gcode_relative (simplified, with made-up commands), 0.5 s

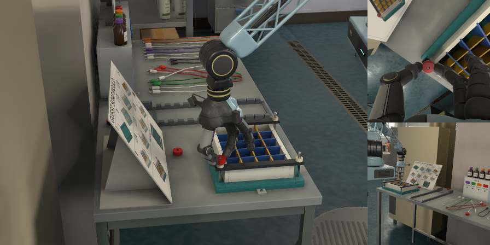R 602 518 988, -3 -3 -100, -63 -77 5, 25, tips 0 -27 175, 30 95 177, 0 22 177, -30 94 176. Base. Camera 570 1829 1736, 9 -89 -44, -100 -9 -2

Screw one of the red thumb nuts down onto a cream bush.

G91 G1 X-0.8 Y0.2 Z-0.1 A-0.3 B-0.5 C-5.0 S10.5
M100 (thumb) 0.0 -3.7 1.5
M100 (middle) 0.0 5.1 2.5
